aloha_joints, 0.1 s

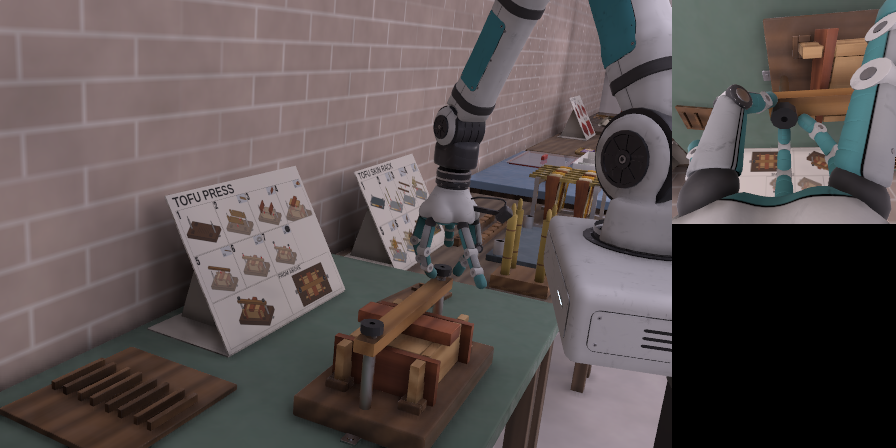R joints 52 23 128 0 29 -69, 311 -320 170, 0 0 -100, 96 29 0, 37, tips 0 -27 147, 113 -36 129, 16 22 147, -15 22 147, -113 -37 129. Torso joints 777. Base. Camera 272 896 563, 19 -95 -26, -98 -21 7
[0.908, 0.397, 2.230, 0.004, 0.511, -1.207, 0.24, 0.000, -0.027, 0.147, 0.113, -0.036, 0.129, 0.016, 0.022, 0.147, -0.015, 0.022, 0.147, -0.113, -0.037, 0.129, 0.777, 0.000, 0.000, 0.000]

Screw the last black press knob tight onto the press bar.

[0.907, 0.395, 2.231, 0.006, 0.514, -1.661, 0.24, 0.000, -0.026, 0.147, 0.113, -0.036, 0.129, 0.016, 0.022, 0.147, -0.015, 0.022, 0.147, -0.113, -0.037, 0.129, 0.777, 0.000, 0.000, 0.000]
